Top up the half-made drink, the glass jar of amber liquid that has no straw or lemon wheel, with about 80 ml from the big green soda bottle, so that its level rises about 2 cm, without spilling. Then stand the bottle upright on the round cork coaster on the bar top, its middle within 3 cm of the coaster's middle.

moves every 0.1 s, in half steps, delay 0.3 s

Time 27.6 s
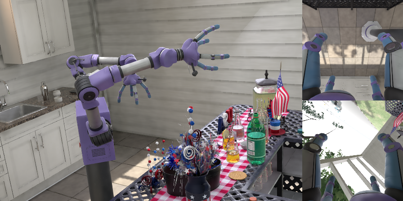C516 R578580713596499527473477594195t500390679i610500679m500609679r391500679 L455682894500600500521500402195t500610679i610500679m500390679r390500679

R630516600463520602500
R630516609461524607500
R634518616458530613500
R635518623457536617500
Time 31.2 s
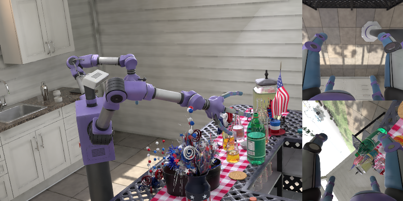C516 R595665724583545532458514590195t500390679i610500679m500609679r390500679 L455682894500600500521500402195t500610679i610500679m500390679r390500679

R411446469510504516500
R408448470511508514500
R407452476515510511500
R406454489520510509500
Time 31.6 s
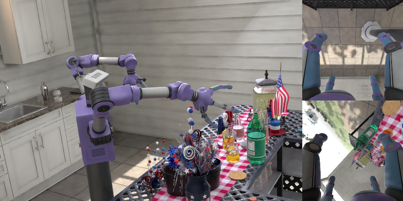C516 R577653718579550535458503591195t500390679i610500679m500609679r390500679 L455682894500600500521500402195t500610679i610500679m500390679r390500679

R410462518526504506500
R419468546530496503500
R432474565529484498500
R442474572527478495500
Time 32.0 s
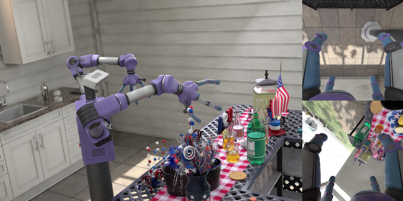C516 R558643716579550537464487593195t500390679i610500679m500609679r390500679 L455682894500600500521500402195t500610679i610500679m500390679r390500679

R450470569523474489500
R454464565518472484500
R459458556514472480500
R462454548512474479500
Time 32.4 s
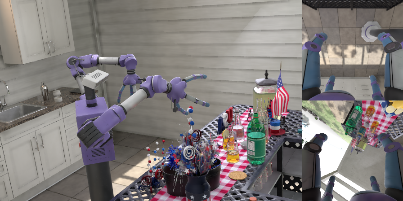C516 R545636731575538555453472584195t500390679i610500679m500609679r390500679 L455682894500600500521500402195t500610679i610500679m500390679r390500679

R466450539508478477500
R470448530507482477500
R470444526506484474500
R469440523506484472500
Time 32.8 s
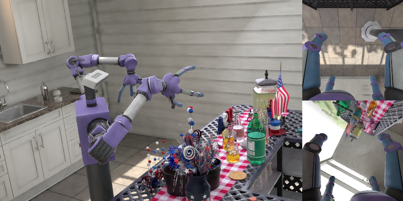C516 R536626741568522570435475571195t500390679i610500679m500609679r390500679 L455682894500600500521500402195t500610679i610500679m500390679r390500679

R470434521505486469500
R470426517505488469500
R473420511504492469500
R472412507502496468500
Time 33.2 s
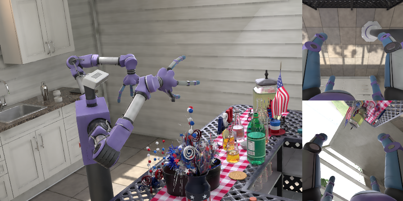C516 R529613746563506577424487563195t500390679i610500679m500609679r390500679 L455682894500600500521500402195t500610679i610500679m500390679r390500679

R478402501503498466500
R482396492505500467500
R484396486504502473500
R494394484501504478500
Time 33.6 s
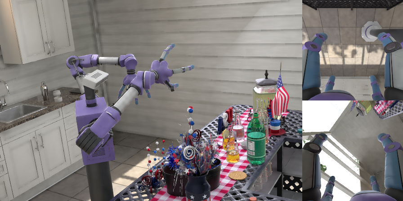C516 R523595748560491579420503560195t500390679i610500679m500609679r390500679 L455682894500600500521500402195t500610679i610500679m500390679r390500679

R506398487495502487500
R516396485493502492500
R520388481491502496500
R520386481488502497500
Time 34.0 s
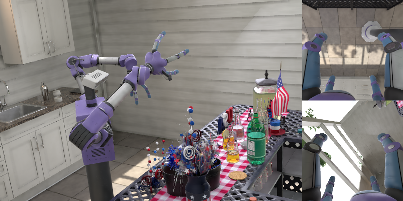C516 R519581743562476575426512566195t500390679i610500679m500609679r390500679 L455682894500600500521500402195t500610679i610500679m500390679r390500679

R523392484
R524392482
hold
hold
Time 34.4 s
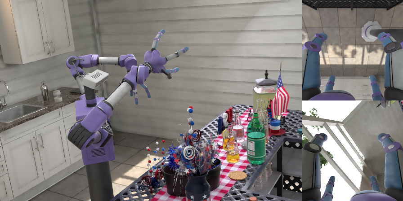C516 R520579742563474573427512567195t500390679i610500679m500609679r390500679 L455682894500600500521500402195t500610679i610500679m500390679r390500679

hold
R500500500500500500500
hold
hold
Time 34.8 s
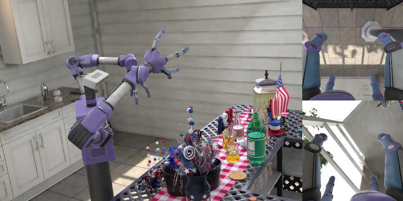C516 R520579742563474573427512567195t500390679i610500679m500609679r390500679 L455682894500600500521500402195t500610679i610500679m500390679r390500679

hold
hold
hold
hold
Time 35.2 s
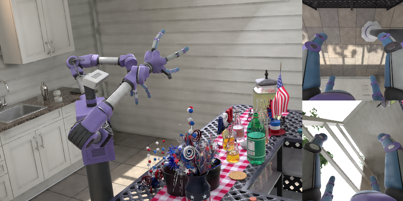C516 R520579742563474573427512567195t500390679i610500679m500609679r390500679 L455682894500600500521500402195t500610679i610500679m500390679r390500679

R502498496500502500500
R505496494
R506494492502504501500
R509494491503506499500
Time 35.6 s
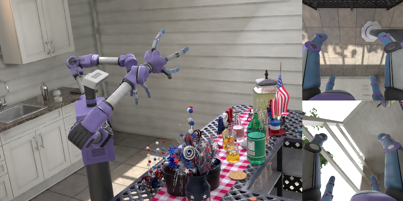C516 R520579742564474573428512568195t500390679i610500679m500609679r390500679 L455682894500600500521500402195t500610679i610500679m500390679r390500679

R508490488503508499500
R509488485504508500500
R510486483504510500500
R511484481504510497500
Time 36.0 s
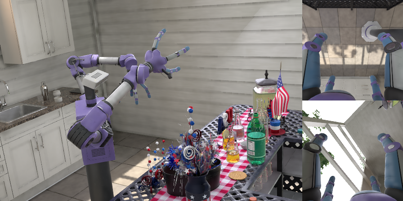C516 R521578740566473570430511571195t500390679i610500679m500609679r390500679 L455682894500600500521500402195t500610679i610500679m500390679r390500679

R511480481504510497500
R509478480505510498500
R508476479506510496500
R506474478507510494500
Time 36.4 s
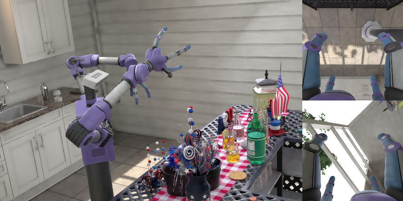C516 R524574736570470564435510576195t500390679i610500679m500609679r390500679 L455682894500600500521500402195t500610679i610500679m500390679r390500679

R506470478508510493500
R500468480506510492500
R497466483506508492500
R495466487506506492500
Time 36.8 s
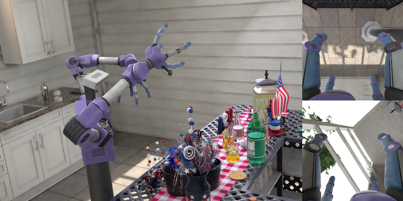C516 R525569731573465558441509580195t500390679i610500679m500609679r390500679 L455682894500600500521500402195t500610679i610500679m500390679r390500679

R493466490504504491500
R490466493502504490500
R486466496502502490500
R485468500501500489500
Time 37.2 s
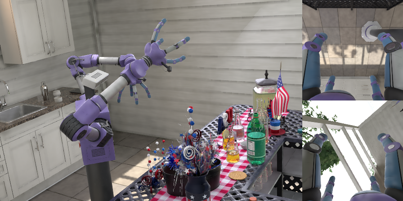C516 R524562728574458553445509583195t500390679i610500679m500609679r390500679 L455682894500600500521500402195t500610679i610500679m500390679r390500679

R485470504498496490500
R485474508497494492500
R482476514494494493500
R481480518494494495500
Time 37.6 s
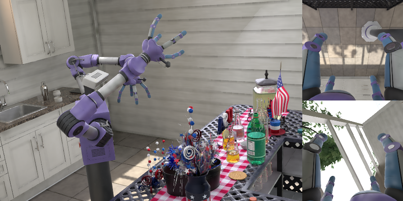C516 R521555727571452552447512584195t500390679i610500679m500609679r390500679 L455682894500600500521500402195t500610679i610500679m500390679r390500679

R481486518494494495500
R484492521493492497500
R485496522492492498500
R487500523490494502500
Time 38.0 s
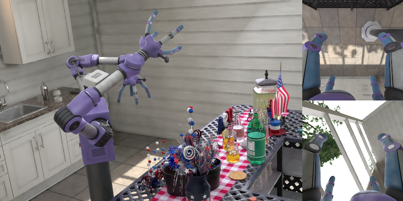C516 R517551731567452557444518581195t500390679i610500679m500609679r390500679 L455682894500600500521500402195t500610679i610500679m500390679r390500679

R490504522490494502500
R492508523488494503500
R494510522489494506500
R493512519489496506500
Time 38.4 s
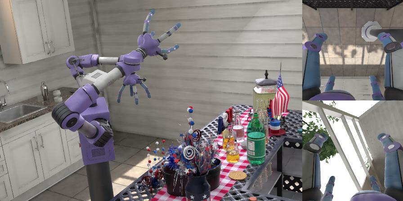C516 R514551736564456563440523577195t500390679i610500679m500609679r390500679 L455682894500600500521500402195t500610679i610500679m500390679r390500679

R496514518489496506500
R498514514490498507500
R500514513490498507500
R499514511490500507500
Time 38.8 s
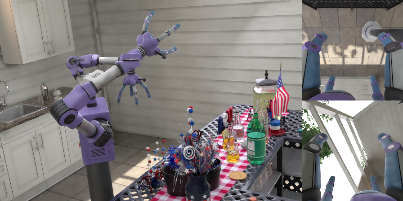C516 R513554740564464568437527573195t500390679i610500679m500609679r390500679 L455682894500600500521500402195t500610679i610500679m500390679r390500679

R501514507492500507500
R502512505495500506500
R502510505495500506500
R502508505493500506500
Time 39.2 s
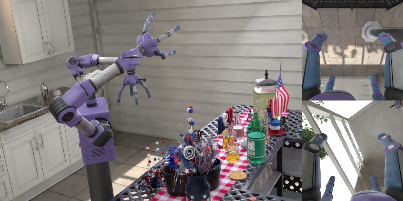C516 R513557743565472571435528571195t500390679i610500679m500609679r390500679 L455682894500600500521500402195t500610679i610500679m500390679r390500679

R500506504
R501506503
R502504501499500502500
hold
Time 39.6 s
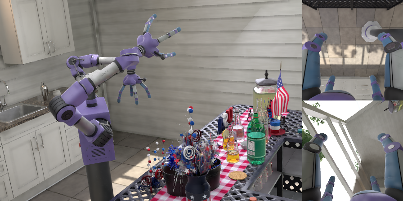C516 R513559744566477572434529570195t500390679i610500679m500609679r390500679 L455682894500600500521500402195t500610679i610500679m500390679r390500679

hold
hold
R501500498 L501500498
R502496492502504496500 L502500492496498500500
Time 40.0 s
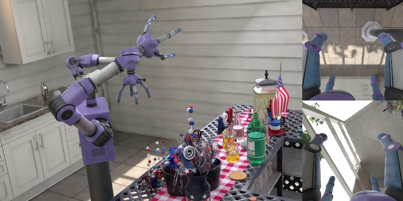C516 R513559744566478572434528570195t500390679i610500679m500609679r390500679 L455682894500600500521500402195t500610679i610500679m500390679r390500679

R503488484502506492500 L502500481492498498500
R506478468501512487500 L505498465484496497500
R507468452504518482500 L509494449477492498500
R506462439506524478500 L512490437470490497500
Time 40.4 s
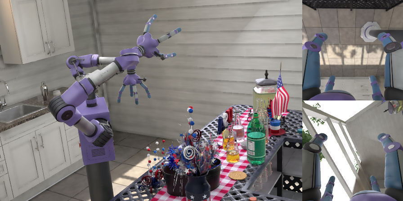C516 R514558742567475570436530571195t500390679i610500679m500609679r390500679 L455682892500600497522497402195t500610679i610500679m500390679r390500679

R508460431508526477500 L513486431467490495500
R505460427509528476500 L515482430465490495500
R502460426509528476500 L517478431463490494500
R501462423508530477500 L517472431463488494500
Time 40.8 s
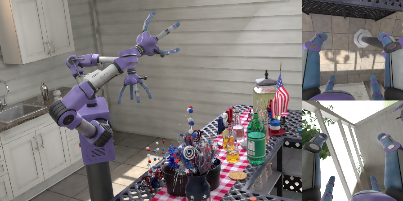C516 R516550730572463558453535581195t500390679i610500679m500609679r390500679 L457681879503598478527478406195t500610679i610500679m500390679r390500679

R497464421509530480500 L518468433463488494500
R493468420509532480500 L519464436464490496500
R493472415511532481500 L523460438464490496500
R489474415510532483500 L523456442463490494500
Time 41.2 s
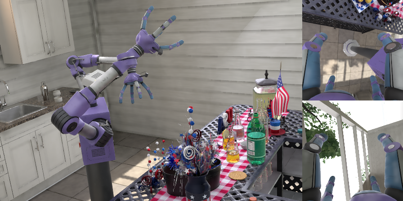C516 R516542713575448540477536590195t500390679i610500679m500609679r390500679 L461675864510589456533455417195t500610679i610500679m500390679r390500679

R486476416510532483500 L521452446463488494500
R483480413511534485500 L522448448463488494500
R484486411513534486500 L525446452463490494500
R481488414515534487500 L524442458463490494500
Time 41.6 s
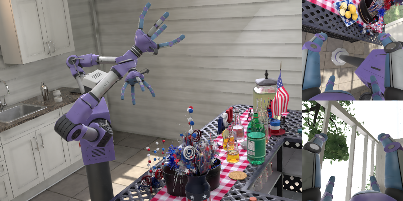C516 R514535695574436519502531595195t500390679i610500679m500609679r390500679 L466665851517575436537435433195t500610679i610500679m500390679r390500679

R478492415514534489500 L525442461465488495500
R476496414513534491500 L522444466467490495500
R476500414515534492500 L519450474471492495500
R477504423514532493500 L517462483478494496500
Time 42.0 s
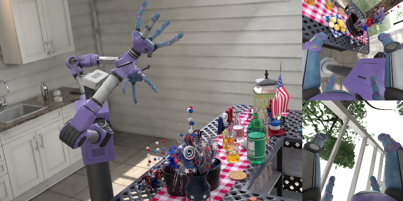C516 R511533676570429496528521594195t500390679i610500679m500609679r390500679 L471653841525557422539420454195t500610679i610500679m500390679r390500679

R477506432513528495500 L510474489484496497500
R482508449511522496500 L504486495
R490506469508514497500
R495504487
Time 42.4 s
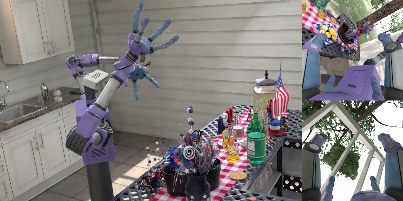C516 R506533659564427474548512587195t500390679i610500679m500609679r390500679 L475644837529543415539413469195t500610679i610500679m500390679r390500679

hold
R498500499502502501500 L501500498500498500500
hold
L497500501500500500500
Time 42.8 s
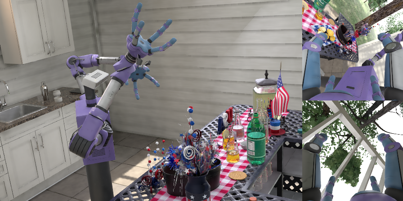C516 R504534654561427468554508584195t500390679i610500679m500609679r390500679 L475644837530542414539413470195t500610679i610500679m500390679r390500679

L500500500
hold
R500500500
R502502501
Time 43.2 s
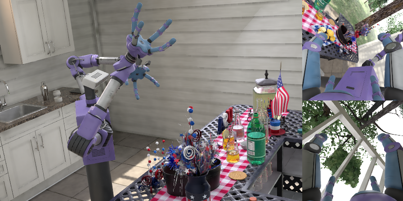C516 R504534654561428467554508584195t500390679i610500679m500609679r390500679 L475644837530542414539413471195t500610679i610500679m500390679r390500679

R507508503501498503500
R516520508505496509500
R529534514508494515500
R540548519511492518500
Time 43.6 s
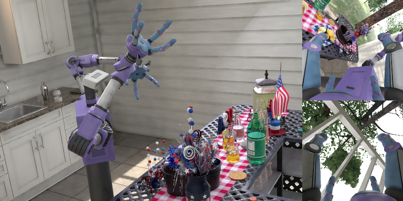C516 R505535655562428467554508584195t500390679i610500679m500609679r390500679 L475644837530542414539413471195t500610679i610500679m500390679r390500679

R544560523513490524500
R547570527515490529500
R543572527515492529500
R537570529511494527500
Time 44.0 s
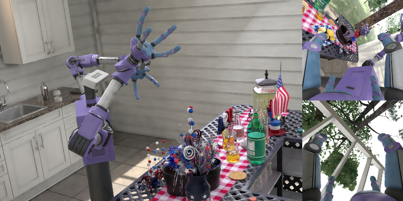C516 R513545658572439466548508587195t500390679i610500679m500609679r390500679 L475644837530542414539413471195t500610679i610500679m500390679r390500679

R534562522509494524500
R523546517507496519500
R511526510505498513500
R503510504
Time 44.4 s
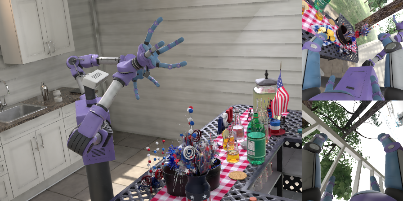C516 R521560664583457466542509590195t500390679i610500679m500609679r390500679 L475644836530542414539413471195t500610679i610500679m500390679r390500679

hold
hold
hold
R498500499
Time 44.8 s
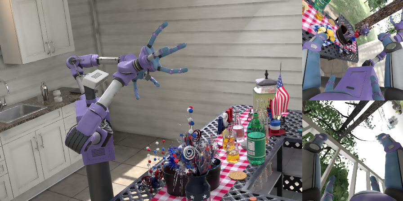C516 R523563665586462466540510591195t500390679i610500679m500609679r390500679 L475644837530542414539413471195t500610679i610500679m500390679r390500679

R493500492504500502500
R484500482506498505500
R468500470510496511500
R453504458515494516500
